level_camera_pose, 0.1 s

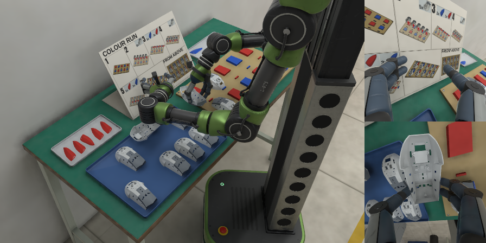R 58 973 1117, -11 99 -6, 75 12 65, 52, tips 0 -34 144, 12 36 147, -12 35 146. L -107 922 1171, -25 25 93, 94 -18 30, 73, tips 0 46 146, 12 -44 147, -12 -44 147. Base. Camera 1050, 0 70 71, 100 0 0
R515743529489599494575512565052t500500500i500500500m500500500 L473731543475525593594482530073t500500500i500500500m500500500 B500500500

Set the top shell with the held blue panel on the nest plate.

R516736532508598484576504565038t500518496i500483497m500483497 L474730542474524594594484530074t500501500i500499500m500499500
